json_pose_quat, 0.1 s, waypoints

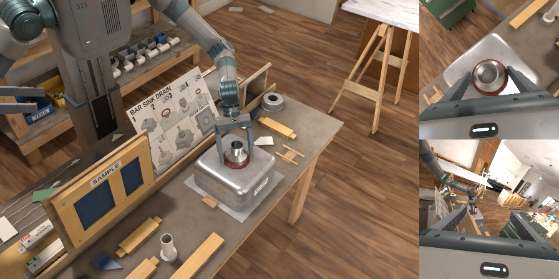R 392 -365 1363, 51 84 -18, 84 -44 32, 128. L 652 177 942, 43 -23 -87, -47 -88 0, 108. Base. Camera 1279 -569 1979, -52 50 -70, 69 72 0
{"right": {"position": [0.392, -0.365, 1.363], "rotation": [0.217, -0.598, -0.482, -0.603], "gripper": 0.128}, "left": {"position": [0.652, 0.177, 0.942], "rotation": [0.061, 0.939, -0.232, 0.246], "gripper": 0.108}, "base": [0.000, 0.000, 0.000]}

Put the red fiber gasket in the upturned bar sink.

{"left": {"rotation": [0.064, 0.940, -0.231, 0.243], "gripper": 0.128}}
